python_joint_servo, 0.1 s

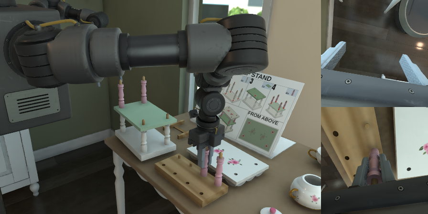R joints 99 44 -124 109 -61 -3 -118, 477 -333 74, 1 0 -100, 100 0 1, 21. L joints 106 52 -115 106 -65 12 -126, 500 336 163, 0 -20 -98, -100 0 0, 110. Torso joints 738. Base. Camera -86 -838 567, 56 73 -38, 80 -60 1
right.servo_j([1.728, 0.763, -2.168, 1.894, -1.071, -0.046, -2.053])
right.gripper.move(0.021)
left.servo_j([1.843, 0.902, -2.012, 1.848, -1.142, 0.218, -2.192])
left.gripper.move(0.110)
torso.move(0.738)
base.move(0.000, 0.000, 0.000)

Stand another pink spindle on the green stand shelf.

right.servo_j([1.724, 0.763, -2.169, 1.891, -1.067, -0.048, -2.055])
right.gripper.move(0.001)
left.servo_j([1.843, 0.901, -2.013, 1.846, -1.142, 0.218, -2.193])
base.move(0.000, 0.000, 0.001)
